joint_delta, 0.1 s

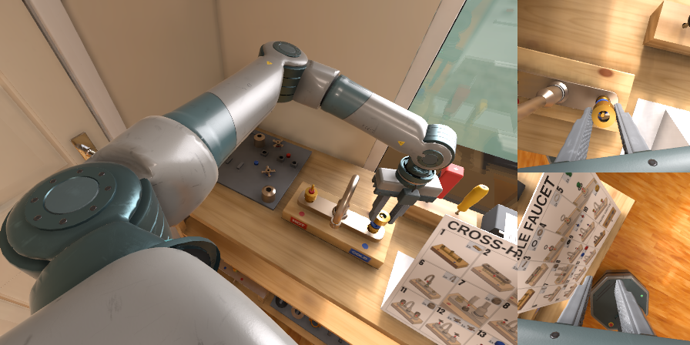R joints 103 58 -95 130 -81 90 -54, 463 -277 306, 0 0 -100, -82 -58 -1, 40. L joints 87 25 -103 99 -95 77 -69, 594 85 134, 0 0 -100, 59 -80 0, 38. Torso joints 767. Base. Head 47 48. Camera 110 56 710, 45 49 -75, 73 -68 0

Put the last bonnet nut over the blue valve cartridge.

R500501500501500500500500 L493499497497492494500488 B500500500
